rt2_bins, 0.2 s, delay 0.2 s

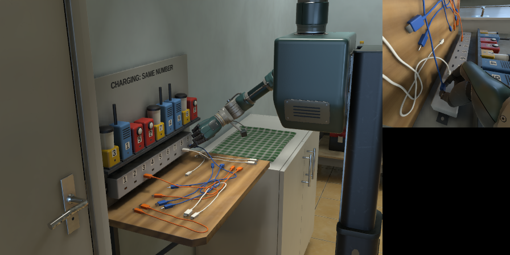R 569 -381 65, 77 2 -64, -3 100 0, 2, tips 16 35 124, 16 61 125, 7 45 63, -10 43 56, -22 42 51. Base. Camera -146 1043 625, 43 -85 -29, -90 -44 -3

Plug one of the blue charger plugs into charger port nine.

0 130 127 128 128 128 128 255 128 128 129 128 128 128 128 128 128 128 128 128 128 128 128 128 128 128
